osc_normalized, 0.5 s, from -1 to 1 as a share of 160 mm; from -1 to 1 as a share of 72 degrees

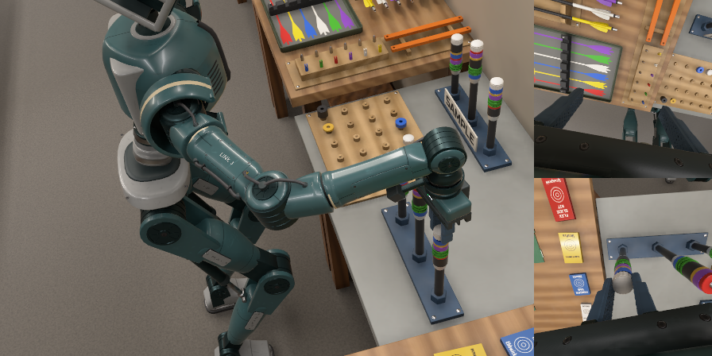R 464 -568 1017, 0 0 -100, -17 99 0, 26. L 507 303 1176, 0 0 -100, 0 -100 0, 110. Base. Camera 139 -1327 2049, 3 70 -72, 97 -20 -16

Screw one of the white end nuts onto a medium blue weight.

[0.001, -0.001, -0.001, -0.006, 0.003, 0.078, 0.32, 0.000, 0.000, 0.000, 0.000, 0.000, 0.000, -1.00, 0.000, 0.000, 0.000]
